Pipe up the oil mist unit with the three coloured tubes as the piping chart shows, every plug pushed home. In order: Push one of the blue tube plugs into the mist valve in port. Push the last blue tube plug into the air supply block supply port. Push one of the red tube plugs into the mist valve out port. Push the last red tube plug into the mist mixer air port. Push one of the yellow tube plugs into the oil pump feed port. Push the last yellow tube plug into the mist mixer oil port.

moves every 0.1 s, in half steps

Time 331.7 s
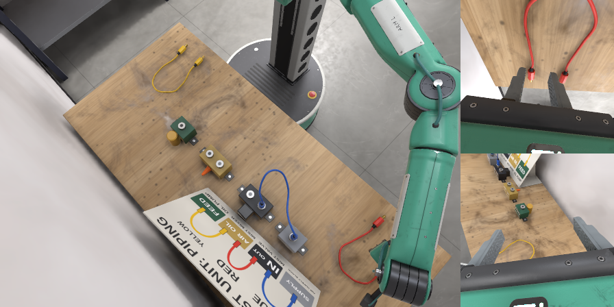C571 R427655417509549413413462470110e385696516 L585717253530593522442499582036e592649331

L539502512517490474500
L533502513516492478500
L528506515513494483500
L523510513508496490500
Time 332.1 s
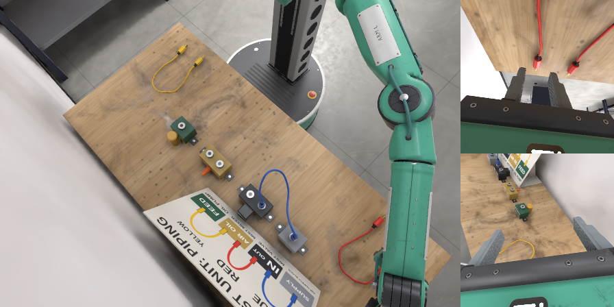C571 R426655417509549413413462469110e385696516 L591719255541585533438499578036e581654328

L517510513503498495500
hold
hold
hold
hold
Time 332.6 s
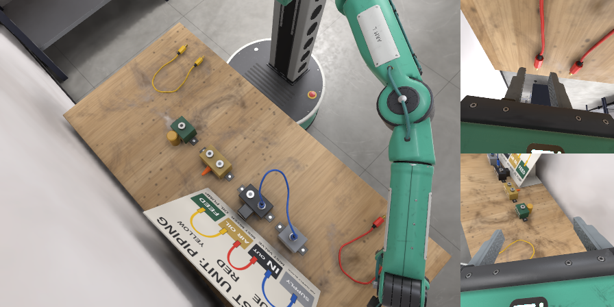C571 R427655417509549413413462469110e385696516 L593720256542584535437499578036e581655328

hold
hold
L501496506
hold
hold
